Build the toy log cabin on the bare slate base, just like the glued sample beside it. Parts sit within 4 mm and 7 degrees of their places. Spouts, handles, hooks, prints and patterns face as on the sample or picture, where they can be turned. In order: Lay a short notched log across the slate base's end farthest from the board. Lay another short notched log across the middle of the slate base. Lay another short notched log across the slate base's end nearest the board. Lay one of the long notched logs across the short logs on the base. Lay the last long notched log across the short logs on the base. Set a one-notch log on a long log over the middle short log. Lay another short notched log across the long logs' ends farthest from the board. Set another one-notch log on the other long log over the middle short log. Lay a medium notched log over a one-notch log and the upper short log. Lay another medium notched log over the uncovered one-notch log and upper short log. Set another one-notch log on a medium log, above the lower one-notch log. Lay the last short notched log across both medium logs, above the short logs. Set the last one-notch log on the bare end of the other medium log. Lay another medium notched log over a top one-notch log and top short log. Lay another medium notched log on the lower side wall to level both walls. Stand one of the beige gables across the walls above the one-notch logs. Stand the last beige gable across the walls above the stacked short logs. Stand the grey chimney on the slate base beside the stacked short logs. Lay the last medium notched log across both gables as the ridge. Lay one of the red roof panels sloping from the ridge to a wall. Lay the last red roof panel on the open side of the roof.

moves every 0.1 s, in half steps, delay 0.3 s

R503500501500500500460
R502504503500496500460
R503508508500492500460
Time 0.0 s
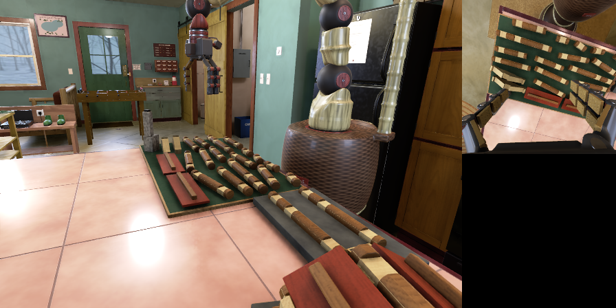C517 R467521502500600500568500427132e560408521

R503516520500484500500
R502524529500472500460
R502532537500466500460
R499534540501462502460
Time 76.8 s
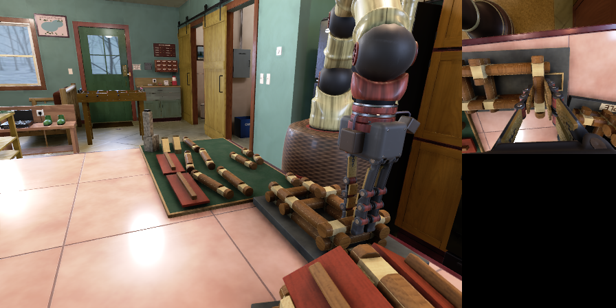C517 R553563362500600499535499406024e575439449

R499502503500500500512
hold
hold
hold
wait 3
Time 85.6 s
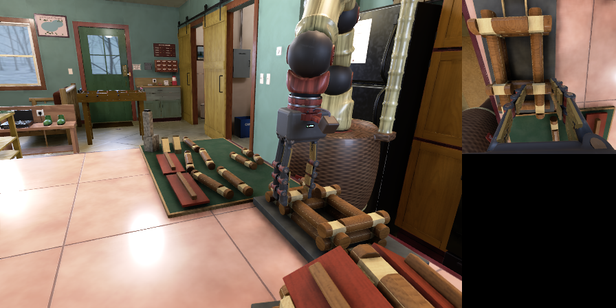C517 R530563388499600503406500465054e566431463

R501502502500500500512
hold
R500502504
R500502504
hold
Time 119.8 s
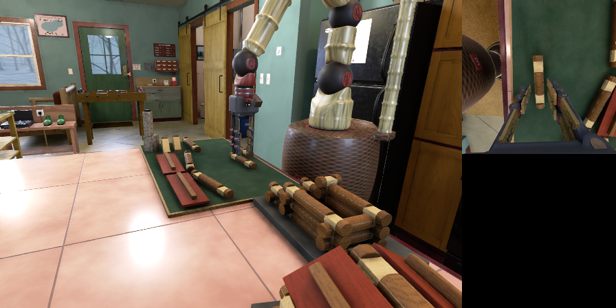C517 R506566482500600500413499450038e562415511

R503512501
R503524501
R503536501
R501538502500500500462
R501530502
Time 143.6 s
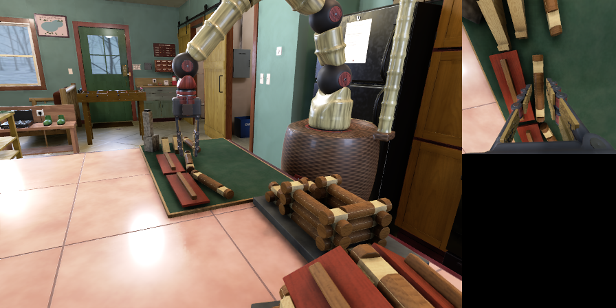C517 R458569481500600499598500521033e532430506

R504506500
hold
hold
hold
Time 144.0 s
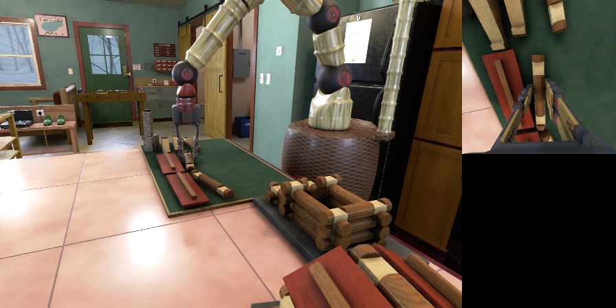C517 R458574481500600499598500521026e529433506

hold
R502488499
R507472496
R522454475
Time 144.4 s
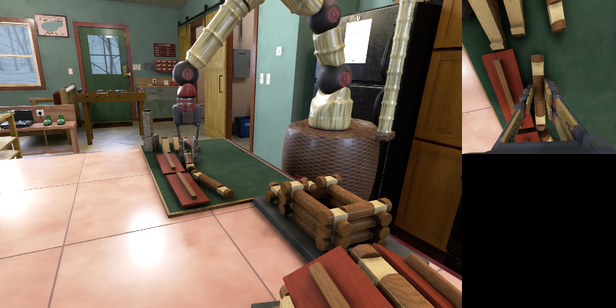C517 R458574481500600499598500521024e529433505

R539446452500498500500
R552446432500496500500
R560456422
R561466417499496498500
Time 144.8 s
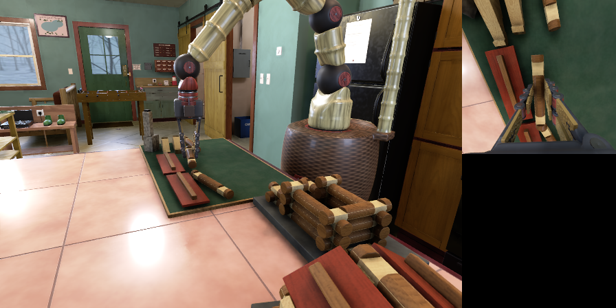C517 R461567477500600499598501521024e533430505

R563470416499496498500
R565472415499496498500
R565472415
R565476415499498498500
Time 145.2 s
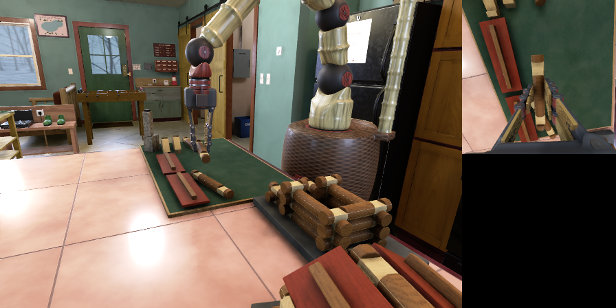C517 R473558461500600500597500524024e543424501

R565478415499496498500
R565480415497496499500
R565480415497496499500
R565482415499496498500
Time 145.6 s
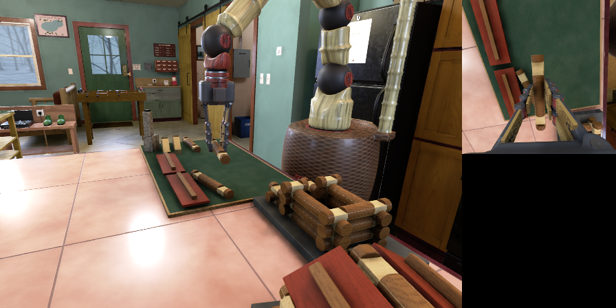C517 R487552442500600500597500526024e552421495

R565484415499496498500
R562486414
R562484414497496499500
R563486416
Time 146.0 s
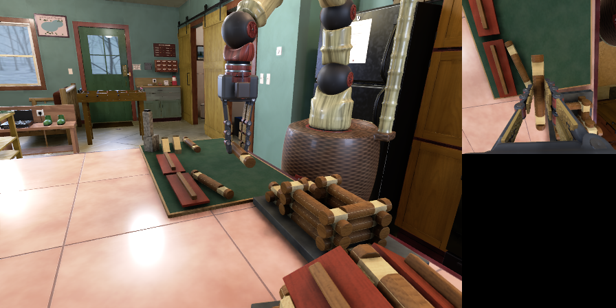C517 R501548424500600500596500529024e558419488

R566490417499496498500
R565492415
R564494413499496498500
R561500417
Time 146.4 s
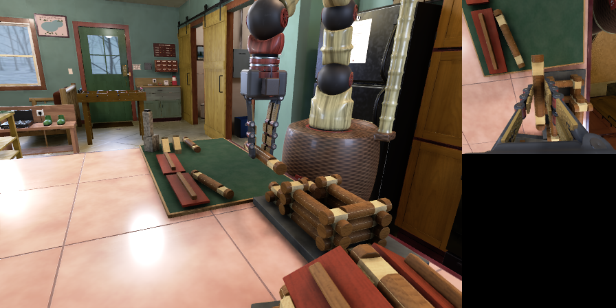C517 R515545405500600500595500531024e563420481

R559506421497496499500
R550512433
R539518450497498499500
R522520475
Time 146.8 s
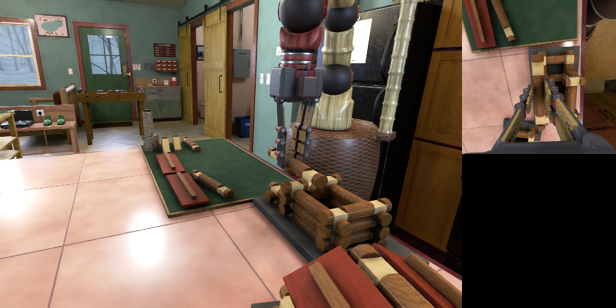C517 R528544386500600500594500533024e567424471

R507518493
R499512503
R500508504
hold
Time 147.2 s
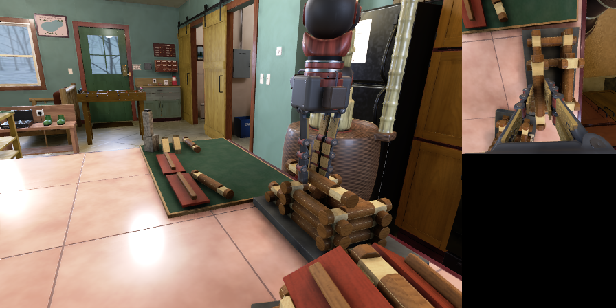C517 R535547377500600500594500535024e570428463

hold
hold
hold
hold
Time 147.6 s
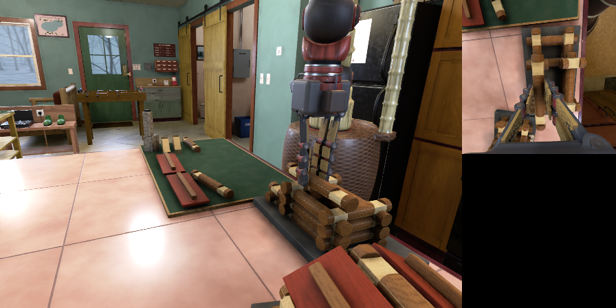C517 R536549377500600499594500535024e570429463

R497500507
R495500508
hold
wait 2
R500506504
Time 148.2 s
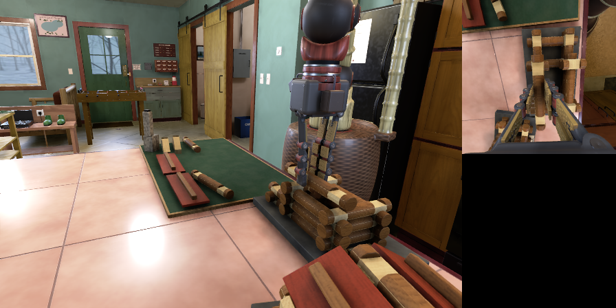C517 R535549377500600499594500535024e569429463

R500512504
R499520503
R499520503
R499518503
R499512503
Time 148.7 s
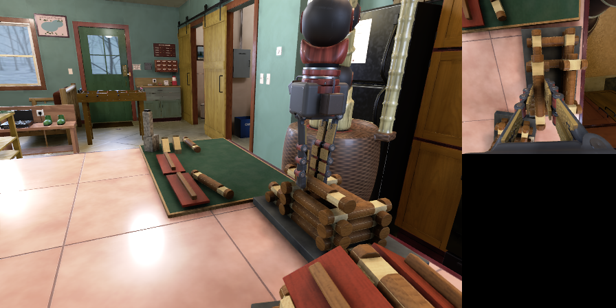C517 R535550377500600499594500535024e569429463

hold
R500502504
hold
hold
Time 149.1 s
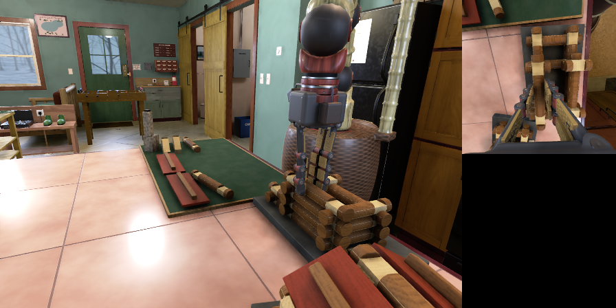C517 R535554377500600499594500535024e569431461

R501500502500500500512
hold
hold
hold
hold
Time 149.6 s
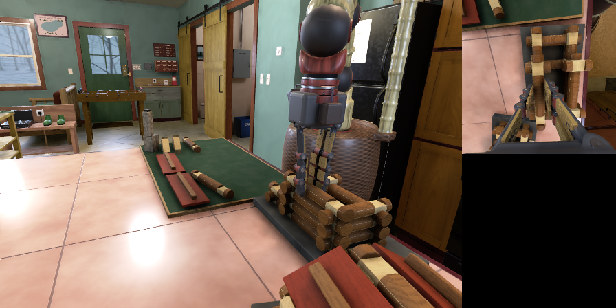C517 R535554377500600499594500535024e569431461

hold
hold
hold
hold
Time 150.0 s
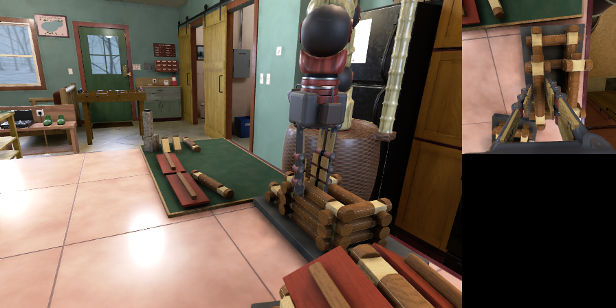C517 R535554377500600499594500535036e569431461

hold
R500486504
R498472508500500500503
R485460533
R469462564
R457468586500498500500
R452478596
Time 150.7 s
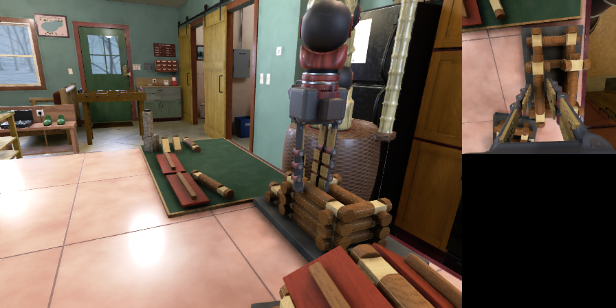C517 R535551377500600499594500535036e569430463

R451488599500498500500
R449492600
R449494600
R449496600
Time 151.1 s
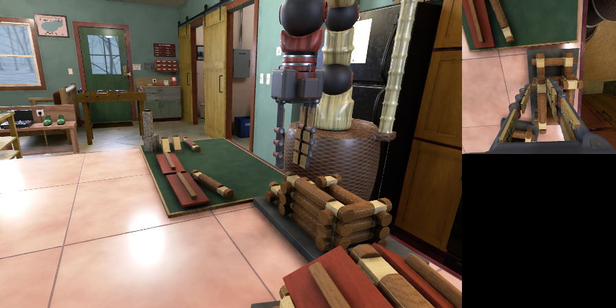C517 R526544393500600499593500536039e568422475

R449498600503498501500
R449500600
R449500600501498502500
R449502600
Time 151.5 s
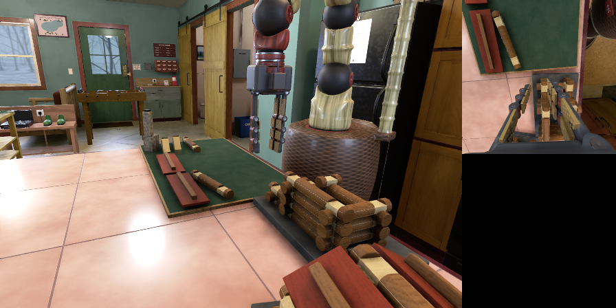C517 R515542414500600498593500536039e566417487

R449502600
R449504600503498501500
R449506600
R448506601
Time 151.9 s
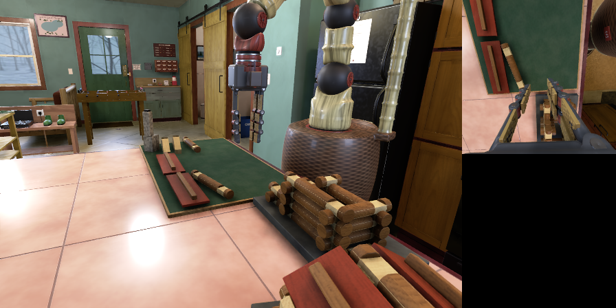C517 R505542435500600498593501537039e565414497

R449508600
R449508600501498502500
R449510600
R448510598503498501500
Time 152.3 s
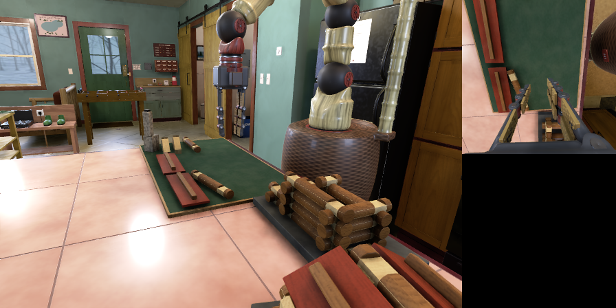C517 R494543456500600498592500538039e563413505

R448512598
R448514598
R450516597501498502500
R451518599
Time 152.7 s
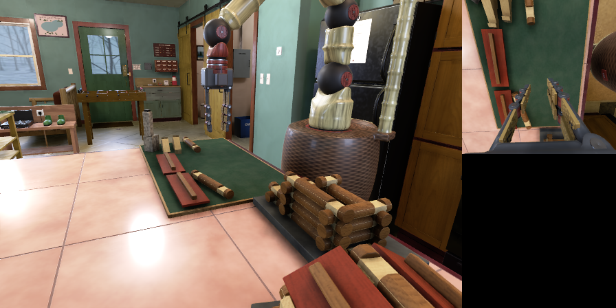C517 R483545476500600498592501539039e559413511

R451520599
R450522597
R451526595503498501500
R451530592
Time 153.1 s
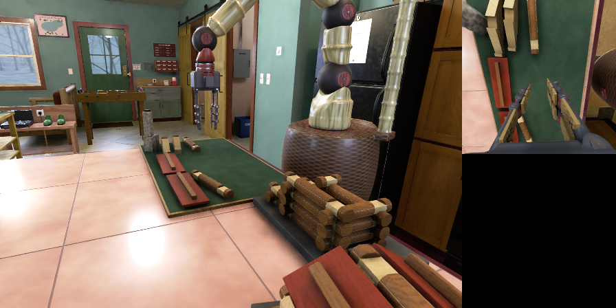C517 R472548497500600498591500540039e552415518

R455538590
R458542583
R468546565502498503500
R478548544
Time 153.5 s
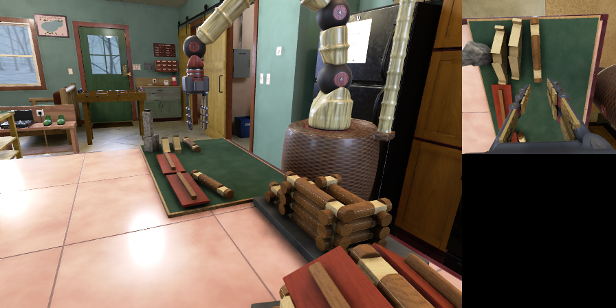C517 R461553518501600498591500541039e542420524

R490540522
R497526507
R502514499
hold
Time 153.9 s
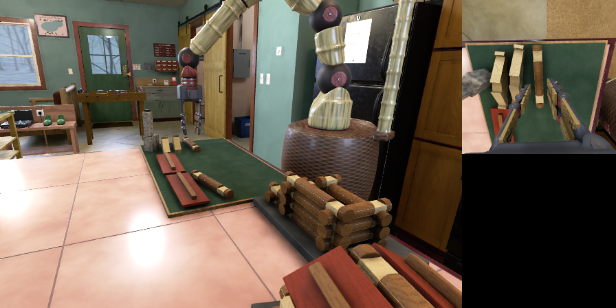C517 R453562532500600499591500542039e533426530

R503502501
hold
hold
hold
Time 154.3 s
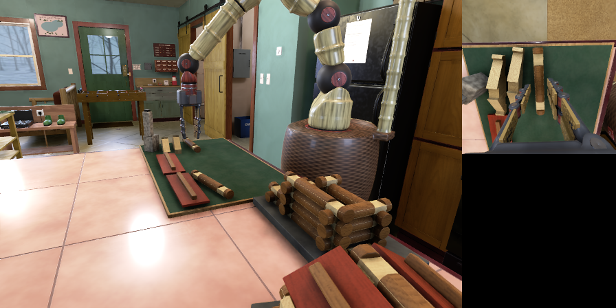C517 R453566533499600499591501542039e531428530

hold
hold
R503500498
R505500497
R505500497
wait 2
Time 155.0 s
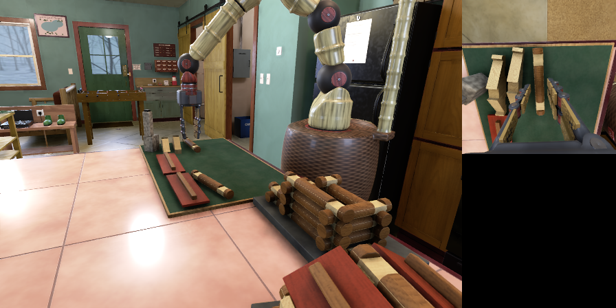C517 R453566533499600500591501542039e531428530

R503502501
R503512501
R503524501
R503534501
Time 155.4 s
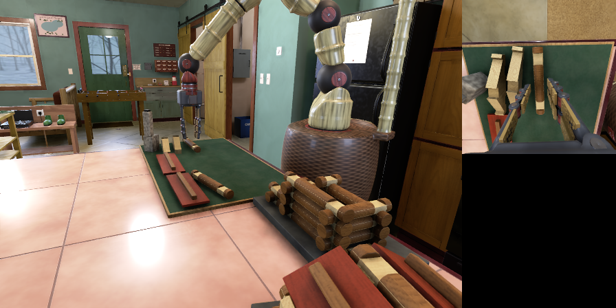C517 R453566532499600500591501542039e531428530

R502536499500500500461
R504528500
R504516500
R503506501
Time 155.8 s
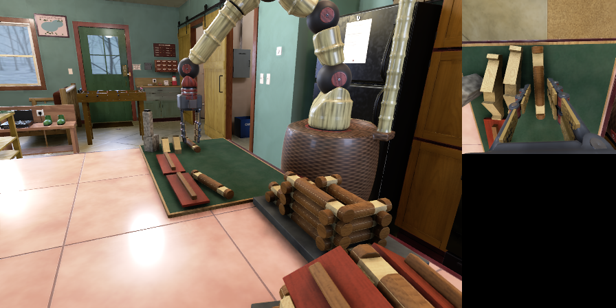C517 R453571533500600500591501542039e529430530

hold
hold
hold
hold
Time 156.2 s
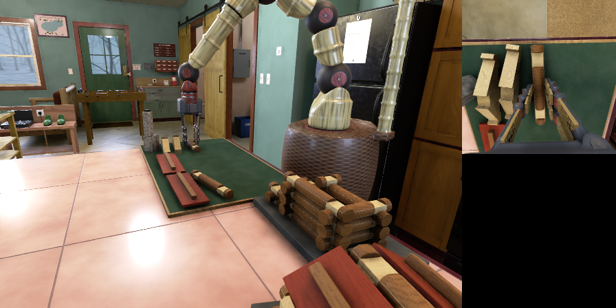C517 R453574532500600500591501542025e527432530

R507490493
R514478482
R530464458
R547460435
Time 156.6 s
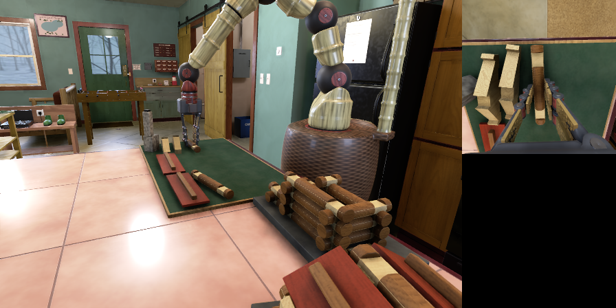C517 R453574532500600499591500542024e527432530

R558460419
R562466414499502498500
R561470412
R561474412
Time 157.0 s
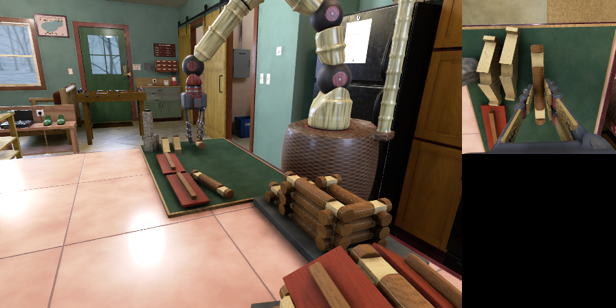C517 R460567522499600500591501542024e534426526

R563476411
R564476410497502499500
R566478409
R566478409499502498500
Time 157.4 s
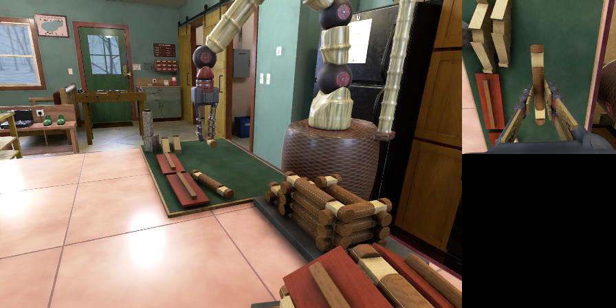C517 R473560503499600500591501541024e545420519

R563480409
R563482409
R563484409
R563482409496502498500
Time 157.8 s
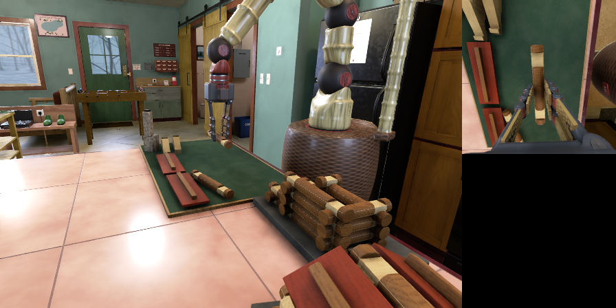C517 R486555484499600500592501540024e556416513

R563482409
R563484409499502498500
R563486409
R563488409
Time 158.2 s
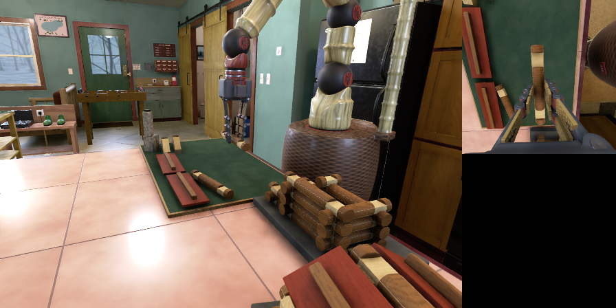C517 R500551464499600500592501539024e564413508

R563488409497502499500
R563486409
R562486410
R562488410
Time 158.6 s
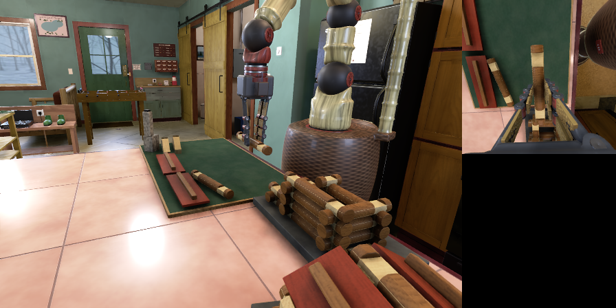C517 R513548445499600500592500538024e569412502

R563492411498502497500
R563492409
R563492409
R563494409
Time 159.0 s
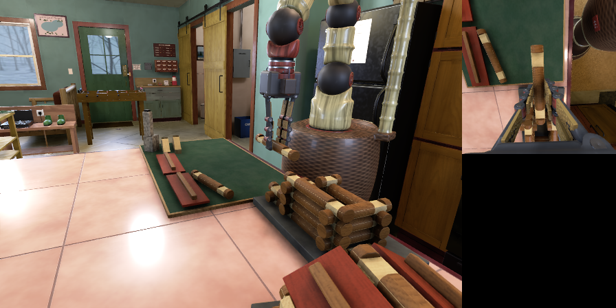C517 R527545425499600500593501538024e573413495

R562496410497502499500
R562498410
R562500410
R559506414499502498500
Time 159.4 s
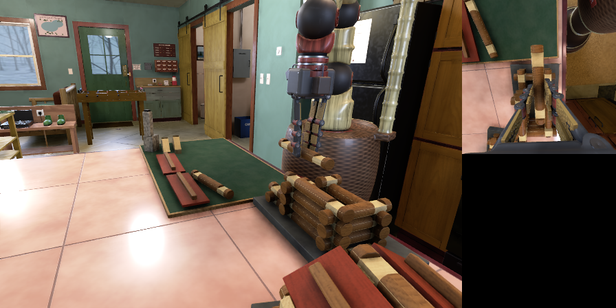C517 R541544406500600500593500537024e576415486

R552512428
R539518442
R523518469
R508518490
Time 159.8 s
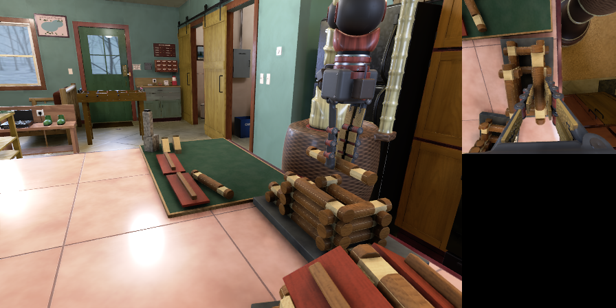C517 R554544387500600500594500535024e579420474

R500512500
hold
R501502502
R501502502
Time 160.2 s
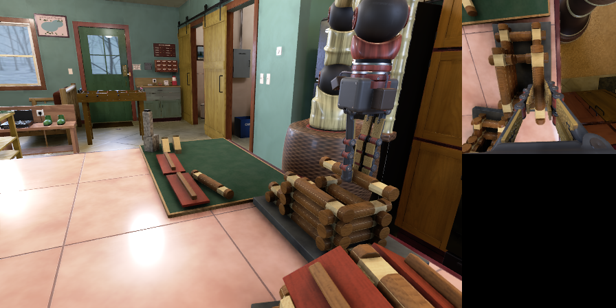C517 R558548381500600500594500535024e580424468

hold
hold
hold
hold
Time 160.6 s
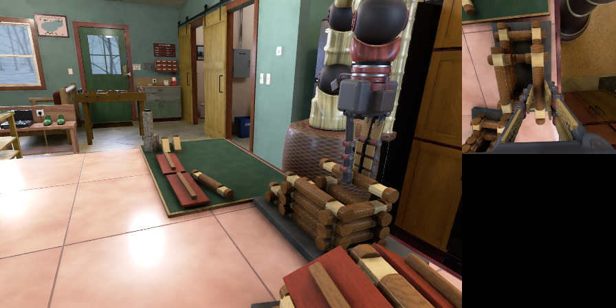C517 R558549380500600500594500535024e580424467

R499500506
R497500507
hold
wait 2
R500506504
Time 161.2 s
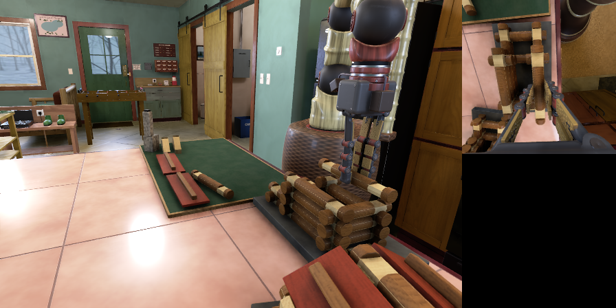C517 R558549381500600499594500535024e580424467

R500512504
R500520504
R499520503
R499518503
R500514504
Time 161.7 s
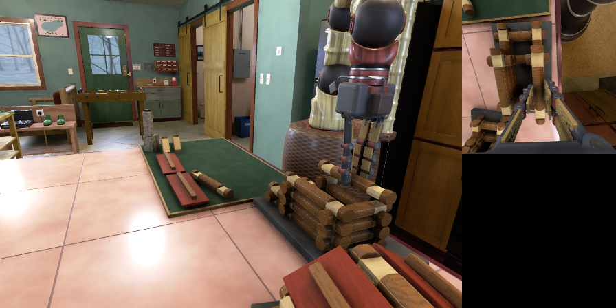C517 R558550381500600499594500535024e580424467

R500508504
hold
hold
R499500503500500500512
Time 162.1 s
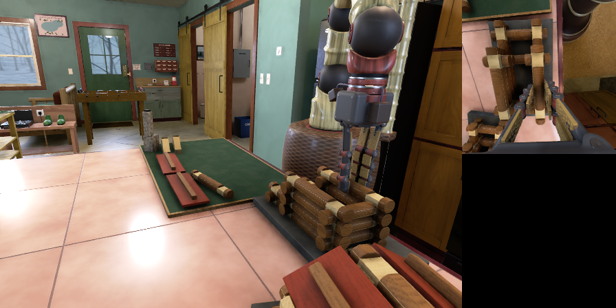C517 R558554381500600500594500535024e579426465

hold
hold
hold
hold
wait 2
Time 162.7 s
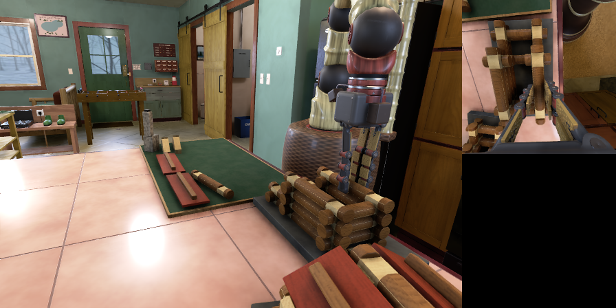C517 R557554381500600500594500535025e579426465

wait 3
R500486504
R497468507500500500496
R482452521
R464448541503500501500
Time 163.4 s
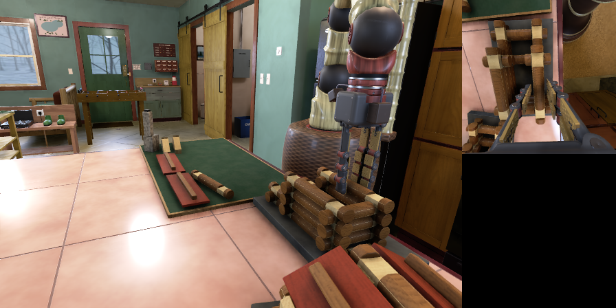C517 R557554381500600500594500535036e579426465

R442458562
R428476578504502502500
R423490584506502501500
R423492584506502501500
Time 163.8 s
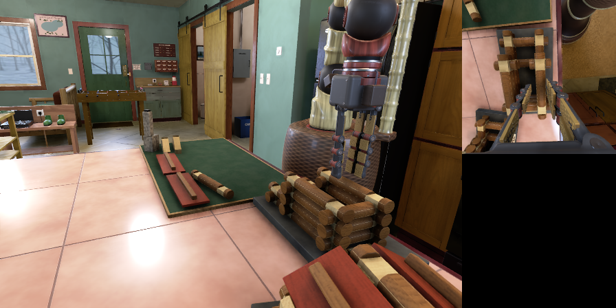C517 R554545385500600500594500535034e579422471

R423496584507500503500
R422498586505500504500
R421500585505502504500
R421502585507502503500
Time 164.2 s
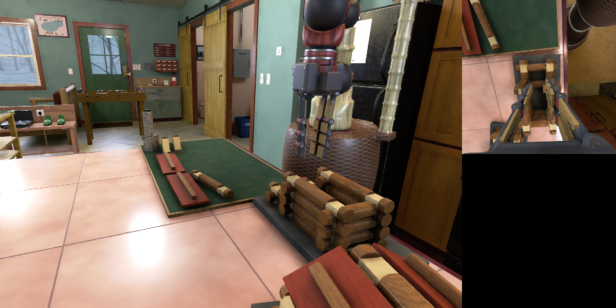C517 R538541401500600502594499534032e574417481

R421502585
R423504584506500501500
R424506585507502503500
R421506585
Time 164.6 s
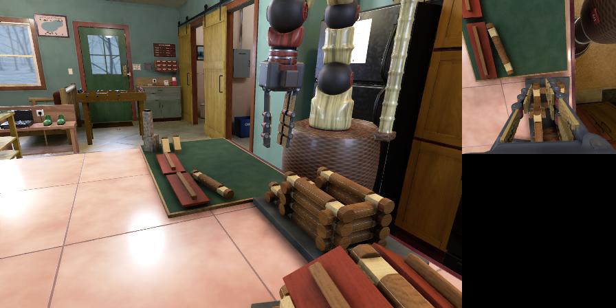C517 R521540418498600505594500533032e570415488

R421506585505502504500
R422506586505502504500
R422508586507500503500
R423508584507500503500
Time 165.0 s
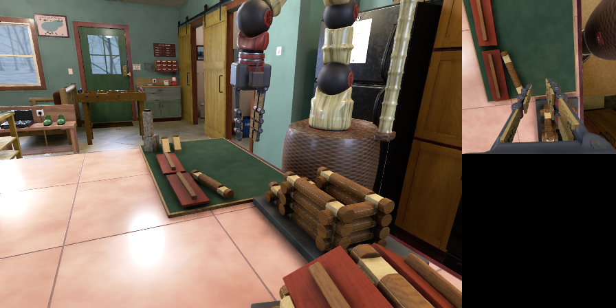C517 R504541436498600508594500533032e565415494

R423510584
R421512585505502504500
R421512585507502503500
R423512584507500503500
